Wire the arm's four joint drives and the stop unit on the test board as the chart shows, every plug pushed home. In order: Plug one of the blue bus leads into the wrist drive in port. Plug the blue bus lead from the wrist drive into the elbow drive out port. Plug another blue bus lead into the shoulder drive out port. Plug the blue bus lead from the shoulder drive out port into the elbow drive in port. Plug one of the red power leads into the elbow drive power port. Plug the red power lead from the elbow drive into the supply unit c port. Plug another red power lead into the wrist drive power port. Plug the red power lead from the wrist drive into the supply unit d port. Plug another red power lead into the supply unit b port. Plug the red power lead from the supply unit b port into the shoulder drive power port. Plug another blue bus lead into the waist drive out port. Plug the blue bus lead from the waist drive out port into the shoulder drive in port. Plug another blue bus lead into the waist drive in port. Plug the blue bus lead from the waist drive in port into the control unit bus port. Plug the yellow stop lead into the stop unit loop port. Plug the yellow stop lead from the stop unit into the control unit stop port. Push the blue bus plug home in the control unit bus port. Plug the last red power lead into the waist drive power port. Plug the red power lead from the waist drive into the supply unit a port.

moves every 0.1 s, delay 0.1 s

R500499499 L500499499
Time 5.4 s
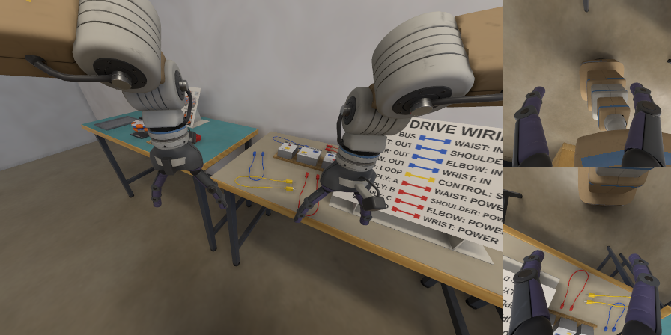C534 R544575311500600500400500503126t500426646i500574647e586494276 L465567315500600500600500496126t500575646i500426647e423489278 E502534

E495510
E483534
E470560
E462576
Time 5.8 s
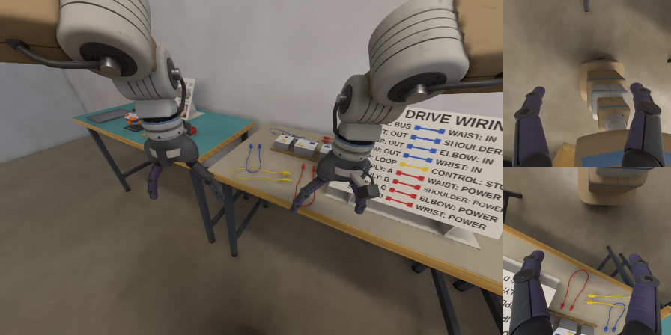C537 R542574312500600500400500501126t500426646i500574647e585493278 L463566315500600500600500498126t500575646i500426647e422488277 E501536

E466569
E477545
hold
hold
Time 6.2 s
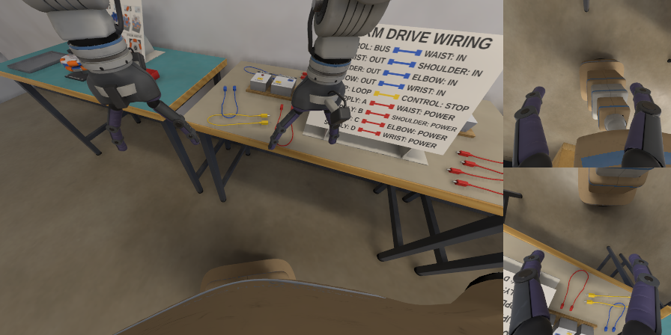C554 R529568321500600500401500486126t500426646i500574647e576487294 L451560312500600500599500513126t500575646i500426647e415482268 E492553

hold
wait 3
R500498498 L500498498
R500496498 L500496498
R500492499e500499505 L500492498e500496502
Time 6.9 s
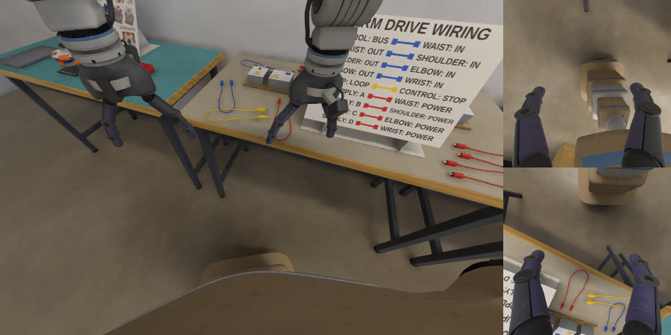C555 R528567321500600500401500485126t500426646i500574647e576486295 L450560312500600500599500514126t500575646i500426647e415482268 E492554

R500487499e500497507 L500487499e500491504
R500483499e500492507 L500483499e501487503
R500481499e499489505 L500481498e502484502
R500476498e498485503 L500476499e502481501
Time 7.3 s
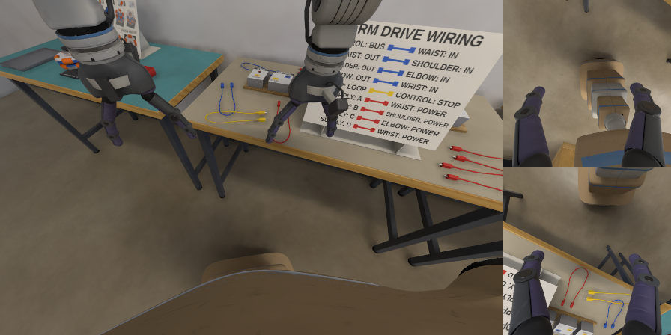C555 R528567322500600500401500485126t500426646i500574647e576489297 L450559312500600500599500514126t500575646i500426647e414482269 E492554

R500472498e498482502 L500472499e503479500
R501475499e498483502 L500474498e503480501
R500476499e498483502 L500476498e503481501
R500479499e498484503 L500480499e502482502
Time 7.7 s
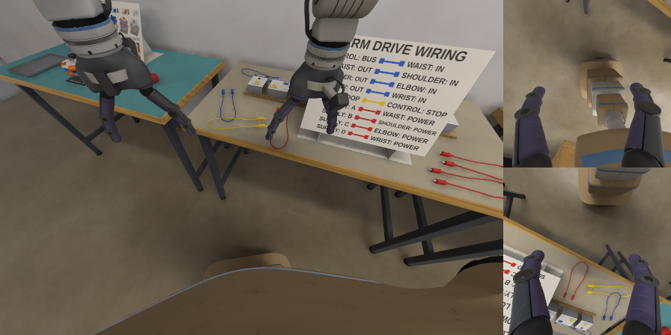C555 R528566323500600500401500485126t500426646i500574647e576490299 L450558313500600500599500514126t500575646i500426647e415482269 E492554

R500478499e498483502 L500479499e502481502
R500478499e498483502 L500478499e502481501
R500479498e498483502 L500478498e502481502
R500479498e498481501 L500478498e502481502
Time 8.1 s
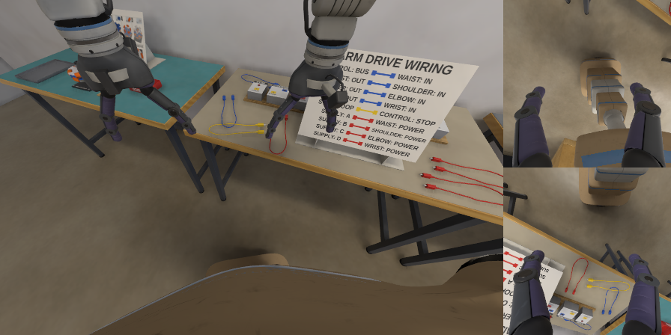C555 R528566324500600500401500485126t500426646i500574647e576492300 L449558314500600500599500514126t500575646i500426647e415483270 E492554

R500477498e498479500 L500477499e502480502
R500478498e498480500 L500479499e502481502
R500479499e498481501 L500480499e501482502
R500478499e498480500 L500478498e502481502
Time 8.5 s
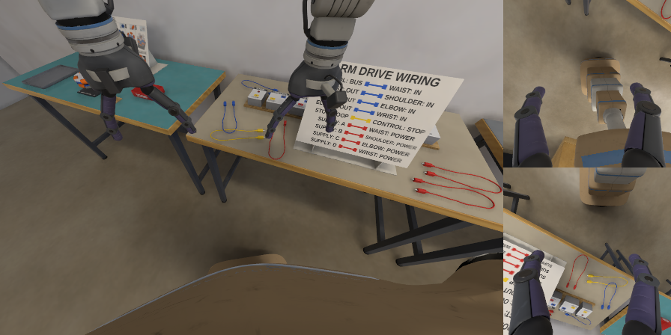C555 R528566324500600500401500485126t500426646i500574647e576492300 L449558315500600500599500514126t500575646i500426647e415483271 E492554

R500477499e498479500 L500476498e502480501
R500477498e498479500 L500478498e502481502
R500478498e498481500 L500479499e502482502
R500479499e498481501 L500479499e502482502
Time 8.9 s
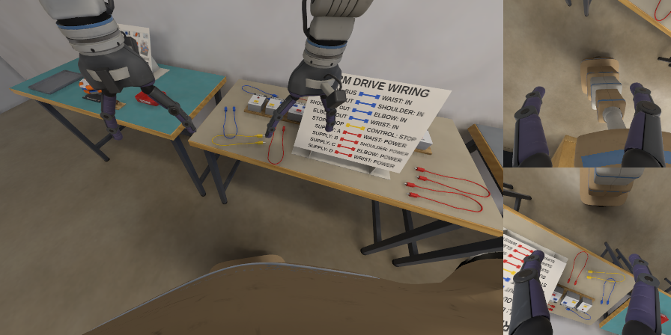C555 R528566325500600500401500485126t500426646i500574647e575492301 L449558315500600500599500514126t500575646i500426647e415484271 E492554

R500480499e498481501 L500479498e502482502
R500478498e498480500 L500479498e502481502
R500478498e498480500 L500479498e502481502
R500480498e498481501 L500480498e501482503
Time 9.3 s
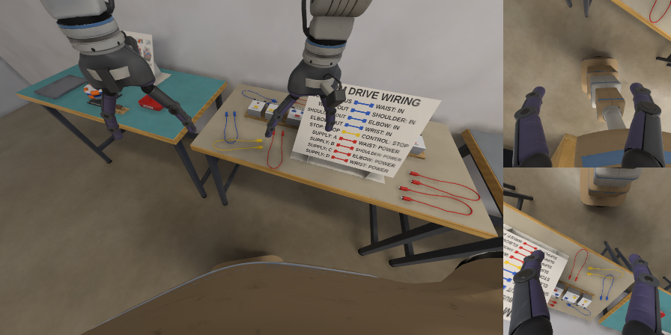C555 R528566325500600500401500485126t500426646i500574647e575492301 L449558315500600500599500514126t500575646i500426647e415484272 E492554

R500479498e498480501 L500478499e501481503
R500478498e498480501 L500478499e502481503
R500478499e498480501 L500478498e502481502
R500477499e498480500 L500478498e501481502
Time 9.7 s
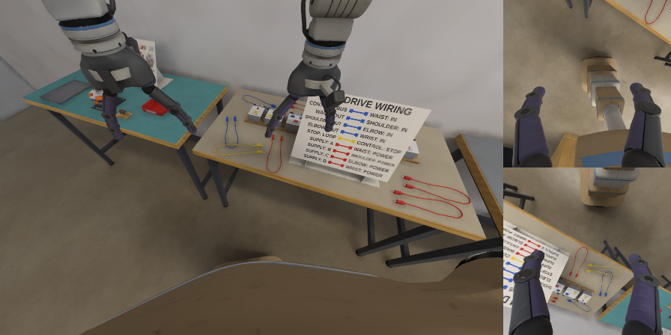C555 R528566325500600500401500485126t500426646i500574647e575493301 L449558316500600500599500514126t500575646i500426647e415485272 E492554

R500479498e498481501 L500479498e501483503
R500482498e499482502 L500481498e500484504
R500486498e499484503 L500486499e499486505
R500489499e499488502 L500489499e500491504
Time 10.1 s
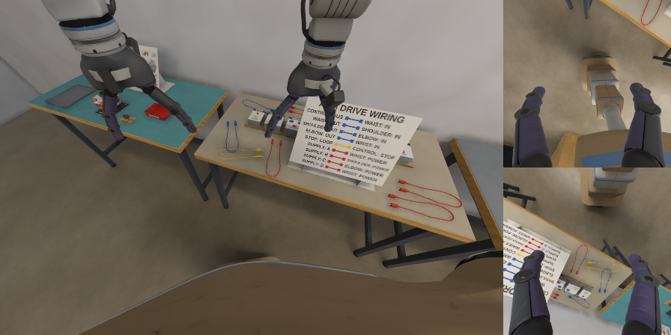C555 R528567325500600500401500485126t500426646i500574647e575493301 L449559316500600500599500514126t500575646i500426647e414486273 E492554

R500493499e499495501 Le501497503
hold
L500498498
hold
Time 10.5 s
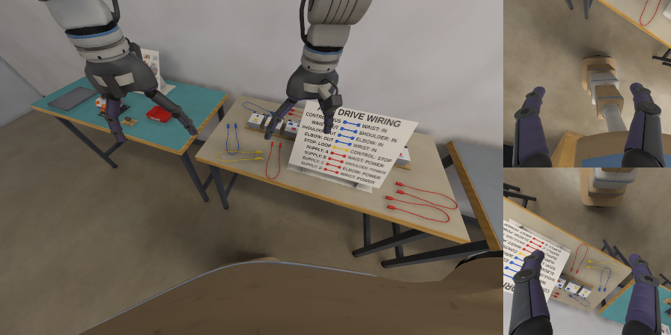C555 R527568326500600500401500485126t500426646i500574647e575494302 L449560316500600500599500514126t500575646i500426647e414487274 E492554

hold
hold
B501500499
B504499497
B507499495
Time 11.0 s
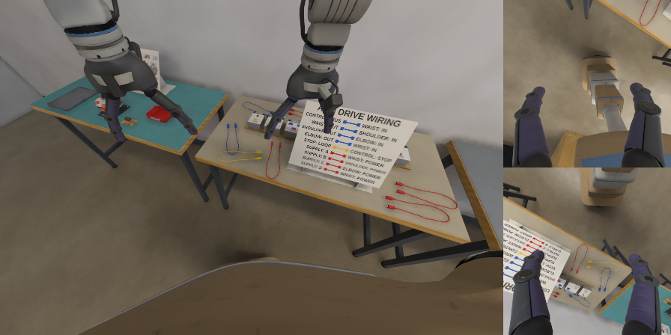C555 R527568326500600500401500485126t500426646i500574647e575493302 L449560316500600500599500514126t500575646i500426647e414487274 E492554

B511498492
B515497489
R501499499 B519497486
B523497484
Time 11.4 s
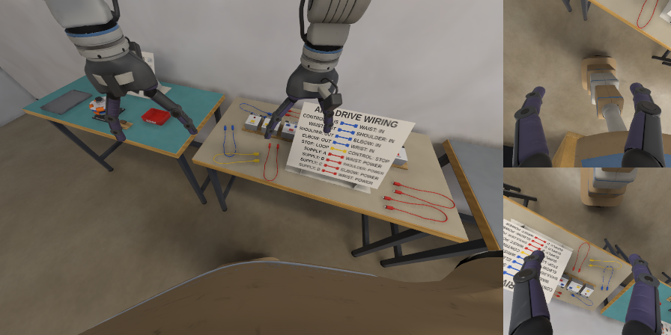C554 R527568326500600500401500485126t500426646i500574647e575493302 L449560316500600500599500514126t500575646i500426647e414487275 E492554

B526496482
B529495479
B532494477
B534494476
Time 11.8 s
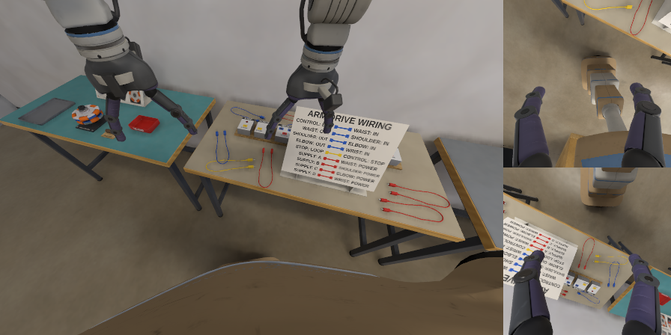C555 R528568326500600500401500485126t500426646i500574647e575493302 L449560316500600500599500514126t500575646i500426647e414487275 E492554

B537493473
B539493472
B541493471
B541492470
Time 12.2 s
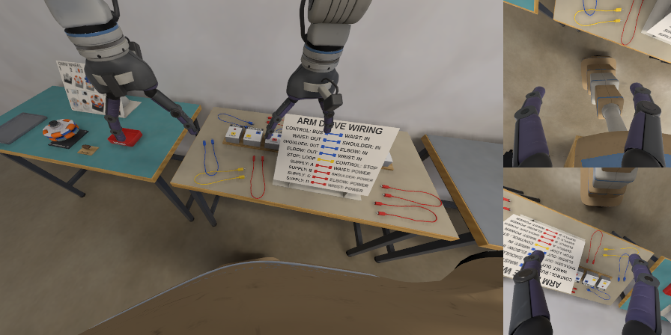C555 R528568326500600500401500485126t500426646i500574647e575493302 L449560316500600500599500514126t500575646i500426647e414487274 E492554

B543492469
B544492469
L501499499 B543492470
B543492469
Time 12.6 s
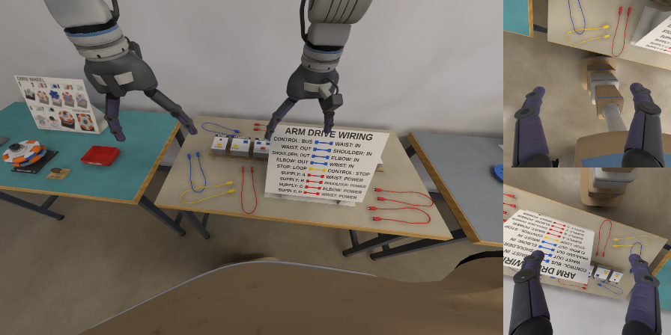C555 R528568326500600500401500485126t500426646i500574647e575493301 L449560316500600500599500514126t500575646i500426647e414487274 E492554

B541493470
B542492470
B540492471
B539493472
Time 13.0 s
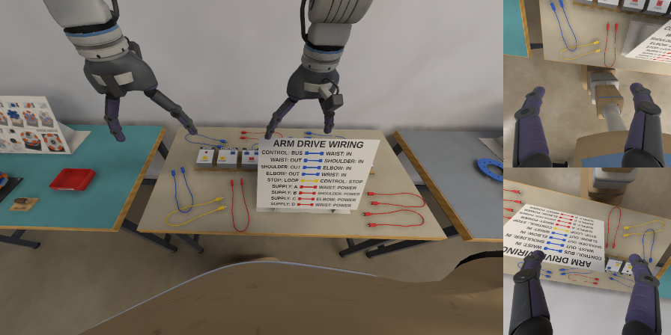C555 R528568325500600500401500485126t500426646i500574647e576493301 L449560315500600500599500514126t500575646i500426647e414487274 E492554

B537494474
B533494476
B531495478
B528495480
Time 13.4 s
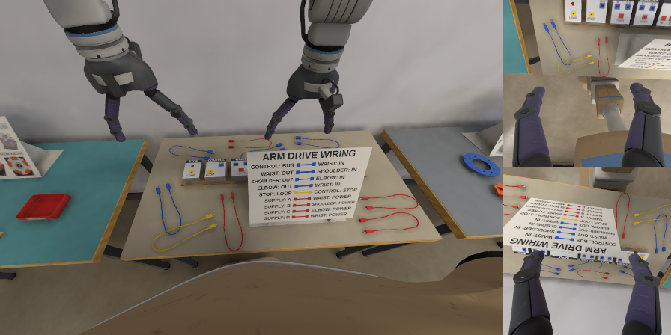C555 R528568325500600500401500485126t500426646i500574647e576493301 L449560315500600500599500514126t500575646i500426647e414487273 E492554

B525495482
B521496485
B518497487
B514498490
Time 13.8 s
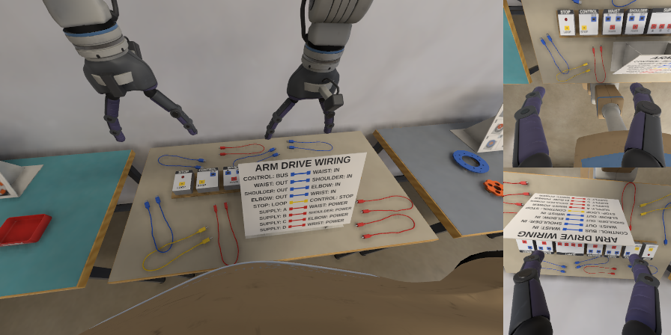C555 R528568325500600500401500485126t500426646i500574647e575493301 L449560315500600500599500514126t500575646i500426647e414487273 E492554

B510499493
B506499496
hold
hold
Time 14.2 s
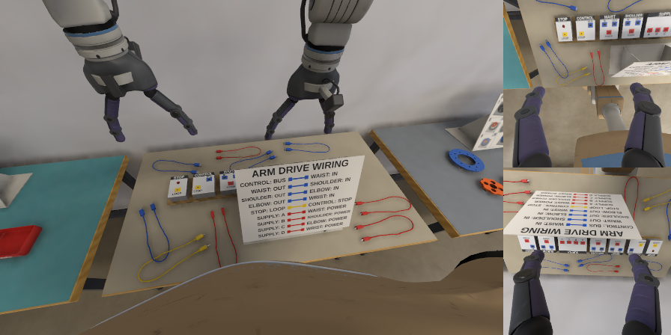C555 R528568325500600500401500485126t500426646i500574647e576493301 L449560315500600500599500514126t500575646i500426647e414487273 E492554

hold
hold
hold
R499502510500506505500t500506500i500493500e505501500 L490505499500502497500t500493500i500507500e487503498
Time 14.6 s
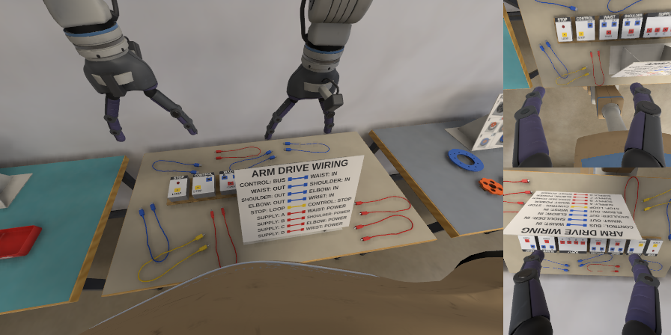C555 R528568325500600500401500485126t500426646i500574647e575493302 L449560316500600500599500514126t500575646i500426647e414487274 E492554

R498505522501513510500t500512500i500488500e512503500 L479513498500505494500t500488500i500512500e471505494
R499507534501520515500i500489500e519508502 L468520496500508490500t500488500i500512500e457511490
R502509544501527518500t500510499i500490499e526518506 L461526493500510487500t500491500i500511500e446520487
R510512550501532520500t500507500i500489500e531528509 L458531486500512484500t500493500i500511500
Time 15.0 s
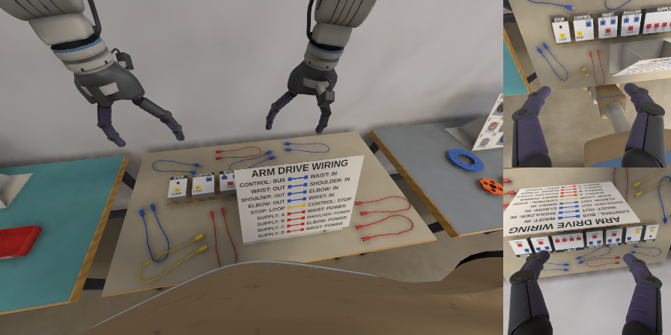C555 R527570334487599501401487503110t500436646i500563647e580495302 L441565315508600499599492507111t500564646i500437647e402489271 E492554

R518514552500534520500t500506500i500489500e534533508 L460533476501514482500t500495500i500511500
R523513546500532517500t500505500i500488500 L473530462501514483500t500495500i500511500
R524511537500528514500t500506500i500489500 L488522450500513486500t500494500i500511500
R522509527500523511500t500507500i500489500 L503508445498512492500t500493500i500511500
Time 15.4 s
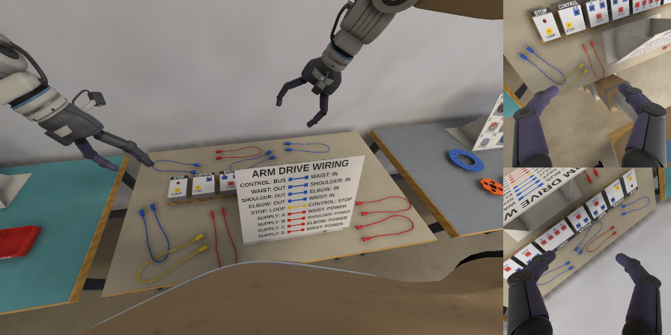C555 R532576356464593512420463547090t500444646i500551647e593506304 L427579305532595496594468488091t500556646i500449647e377503259 E492554

R518506519500517508500t500508500i500488500 L513494445495510499500t500492500i500511500
R512504510500509504500t500508500i500488500 L516479450493507509500t500492500i500512500e508479495
Rt500508500i500488500 L513467455492503517500t500492500i500512500e522461501
Rt500508500i500488500 L504461467492499520500t500492500i500512500e531454502
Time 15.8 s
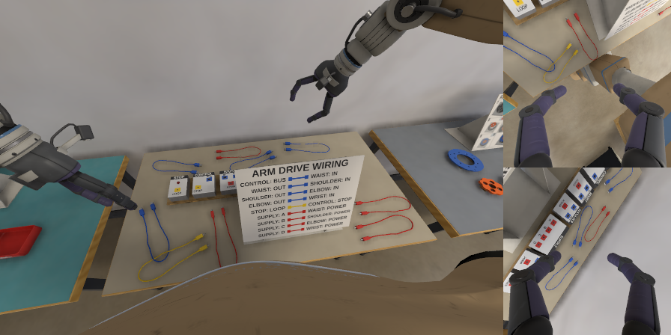C555 R539579366458588521439455565068t500453646i500537647e600513305 L430578282533594487590465476069t500547646i500462647e370504249 E492554

Rt500508500i500488500 L497461477493496521500t500492500i500512500e535455502
Rt500511500i500494500 L495467486495495518500t500489500i500506500
Rt500512500i500495500 L495474491497495514500t500488500i500505500
Rt500512500 L497485495498497508500t500487500
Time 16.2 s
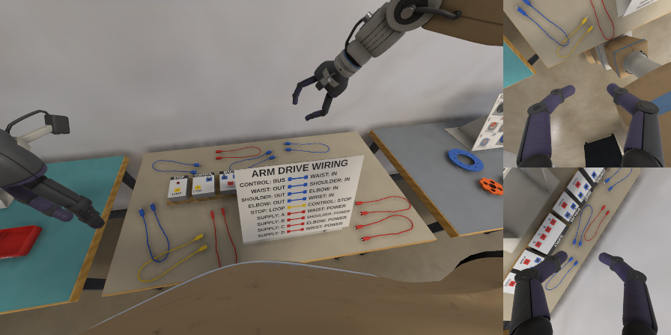C555 R539579366458588521439455565045t500463646i500525647e599513305 L429563272506598480598490481046t500537646i500475647e381487248 E492554

Rt500503499i500493498 Lt500496499i500508498
Rt500513496i500478492 Lt500486495i500523491
Rt500505499i500493498 Lt500494498i500507498
Rt500515496i500484494 Lt500486496i500514494
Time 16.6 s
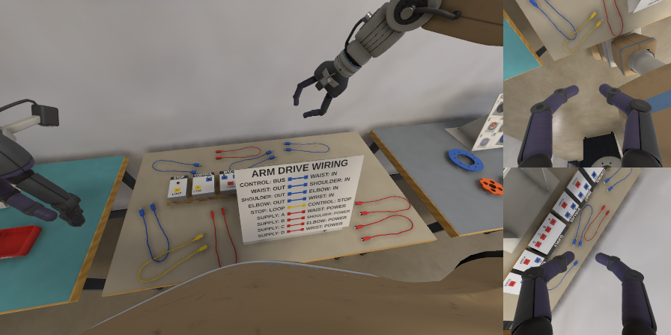C555 R539579366458588521439455565031t500473646i500520646e599513305 L428560271500598478599496484031t500527646i500480646e385484248 E492554

Rt500498502i500513504 Lt500504503i500487505
R500497498 L500498497i500488504
R500497497t500493503 Lt500507503
hold
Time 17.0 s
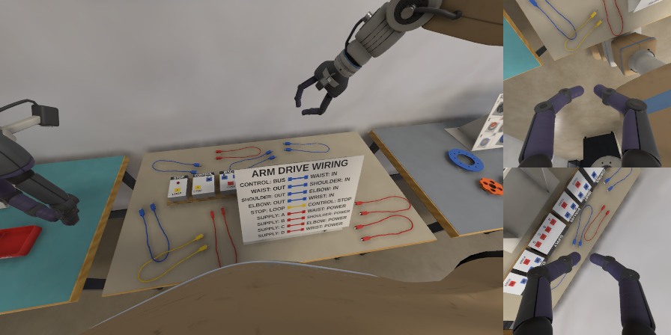C555 R539579366458588521439455565019t500480645i500516645e599513305 L428560270500597478599496484020t500520645i500484645e385484248 E492554

R500498498
hold
hold
R500500498
R500503498e498508502 L500502498e500507505
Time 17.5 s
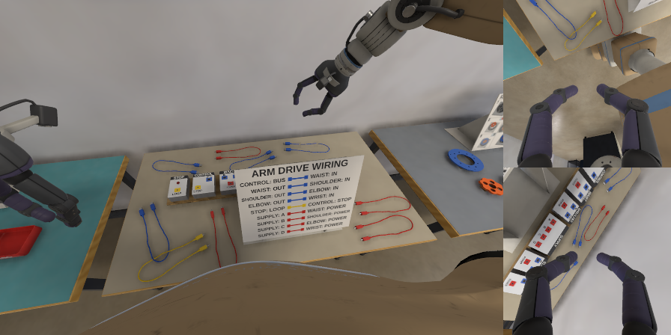C555 R539578366458588521439455565029t500477646i500522646e600513304 L428560270500598478599496484028t500523646i500478647e385484248 E492554

R500507498e498517504 L500508498e498516509
R500512499e498523504 L500513498e498522510
R500517499e498527504 L500517499e498526510
R500522498e498531504 L500522498e498530511
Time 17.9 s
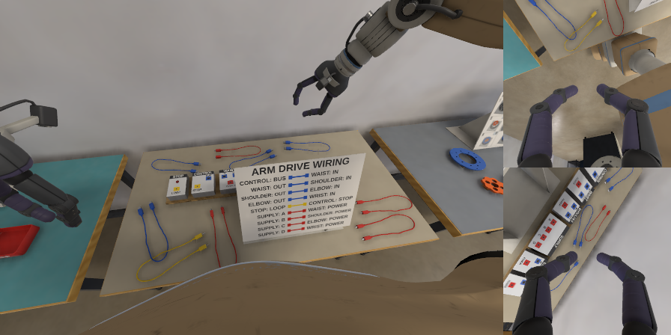C555 R539579366458588521439455565029t500477646i500522646e600516305 L428560270500598478599496484028t500523646i500478647e384486250 E492554

R500525498e498533504 L501526498e498530511
R500523498e498529504 L501524498e500525507
R500520498e497525503 L500520498e501522504
R500518499e497524503 L500518498e501521502
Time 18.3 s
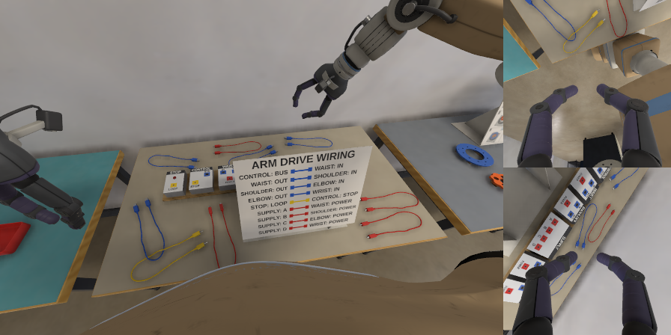C555 R539580366458588521439455565029t500477646i500522646e600521306 L428561270500597478599496484028t500523646i500478647e383490253 E492554

R500517498e497524503 L500518498e502519502
R499517498e497522502 L500517499e502518502
R500518499e497522502 L500518499e502519503
R500519499e497524503 L501519499e501520503
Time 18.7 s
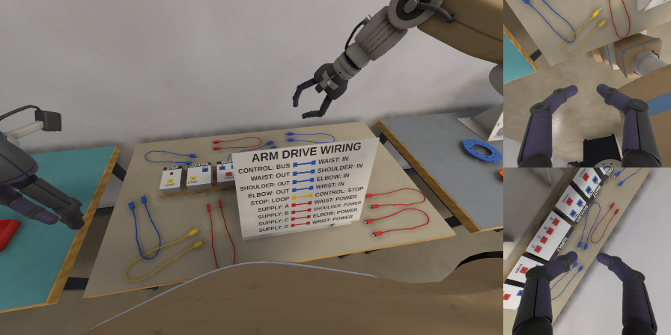C555 R539580366458588521439455565029t500477646i500522646e600521307 L428561270500597478599496484028t500523646i500478647e383489253 E492554

R500518498e497524502 L501519498e501520502
R500518498e497523502 L500518498e502520501
R500520498e497525502 L500520498e501521502
R500519499e497525503 L500520499e501521503
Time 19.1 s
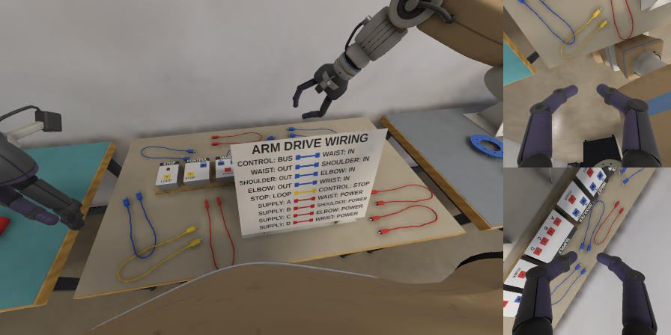C555 R539580365458588521439455565029t500477646i500522646e600523307 L428561270500597478599496484028t500523646i500478647e383489253 E492554

R500520499e497524503 L500520499e501521503
R500519498e497523502 L500518499e501520503
R500519498e497524502 L500519498e501521503
R500517499e497523503 L500518498e501520502
